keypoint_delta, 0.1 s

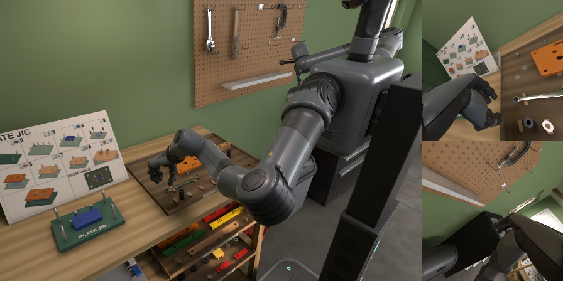R 485 381 1393, 30 93 21, 27 -29 92, 96, tips 17 -13 122, 29 106 123, 6 107 125, -18 107 121. L -158 581 744, -2 100 -2, 91 1 -42, 31, tips 17 -23 124, 26 -71 125, 6 -70 124, -13 -40 67. Base. Camera 687, 1 49 87, 100 -1 0

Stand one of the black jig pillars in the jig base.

R500500500t500500500i500500500m500500500r500500500 L532508514509501503498501499t500501500i500501500m500500500r500500500
